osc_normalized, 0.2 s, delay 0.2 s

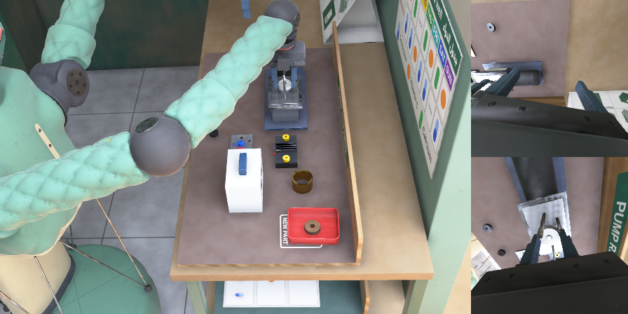R 675 422 125, 1 0 -100, 96 26 0, 38. L 533 619 237, 0 0 -100, 0 100 0, 110. Camera 1005 -724 1125, -27 62 -73, 95 31 -9

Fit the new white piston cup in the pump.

[0.000, 0.000, 0.000, 0.000, 0.000, 0.000, 0.01, 0.000, 0.000, 0.000, 0.000, 0.000, 0.000, -1.00]
